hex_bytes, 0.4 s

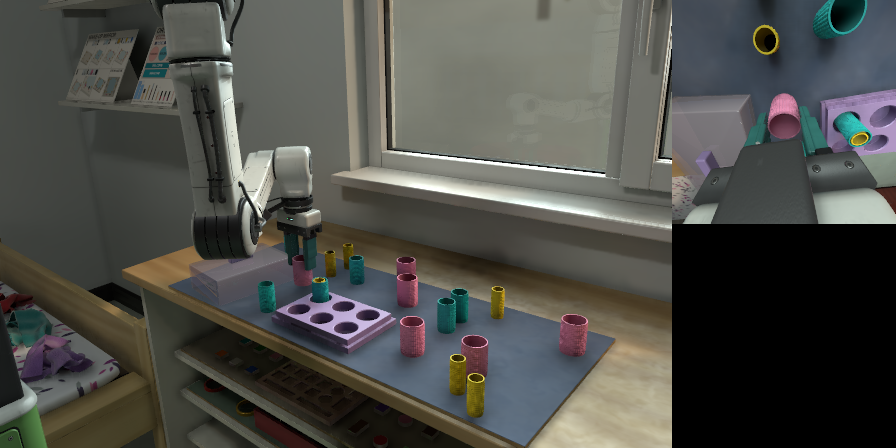R -101 472 1196, 0 100 0, 74 0 -67, 43. Base. Camera 549, -2 31 95, 100 5 0

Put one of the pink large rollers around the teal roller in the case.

70B9EC50B80080080096C800800800
